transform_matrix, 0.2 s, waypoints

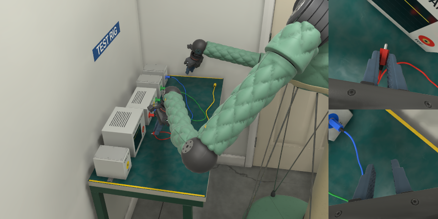R 762 -359 883, 38 -16 -91, -40 -92 0, 28. L 680 233 868, 31 26 -91, 66 -75 1, 14. Base. Camera 23 1317 1878, 40 -72 -57, -89 -46 -5
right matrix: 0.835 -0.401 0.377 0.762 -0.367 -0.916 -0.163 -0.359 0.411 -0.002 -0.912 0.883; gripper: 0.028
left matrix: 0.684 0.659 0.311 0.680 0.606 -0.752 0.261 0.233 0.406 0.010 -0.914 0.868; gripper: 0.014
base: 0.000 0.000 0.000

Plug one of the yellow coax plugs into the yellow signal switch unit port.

right matrix: 0.763 -0.547 0.344 0.734 -0.499 -0.837 -0.223 -0.364 0.410 -0.002 -0.912 0.881
left matrix: 0.771 0.534 0.348 0.688 0.491 -0.846 0.209 0.210 0.406 0.010 -0.914 0.867; gripper: 0.000
